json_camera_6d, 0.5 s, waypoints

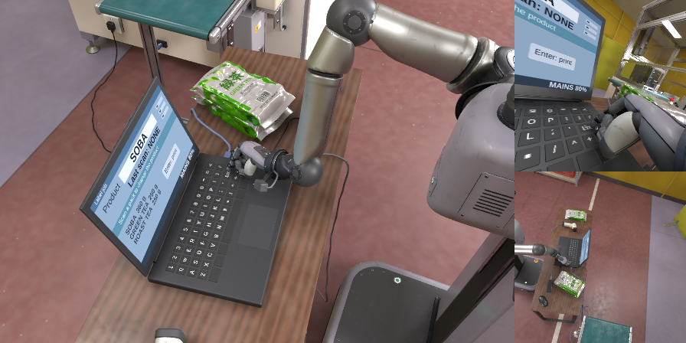R -59 -6 1062, -61 46 64, -41 -88 24, 0, tips 18 37 67, 15 40 105, 5 37 63, -8 33 55. Camera 858, 0 -62 -79
{"arm": {"position": [-0.059, -0.006, 1.062], "rotation": [-0.675, 0.115, -0.729, -0.409, -0.880, 0.240], "gripper": 0.000, "thumb": [0.018, 0.037, 0.067], "index": [0.015, 0.040, 0.105], "middle": [0.005, 0.037, 0.063], "ring": [-0.008, 0.033, 0.055]}}

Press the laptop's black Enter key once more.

{"arm": {"position": [-0.063, -0.024, 1.039], "rotation": [-0.668, 0.132, -0.732, -0.421, -0.879, 0.226], "gripper": 0.000, "thumb": [0.018, 0.038, 0.068], "index": [0.014, 0.040, 0.105], "middle": [0.005, 0.036, 0.063], "ring": [-0.008, 0.033, 0.055]}}
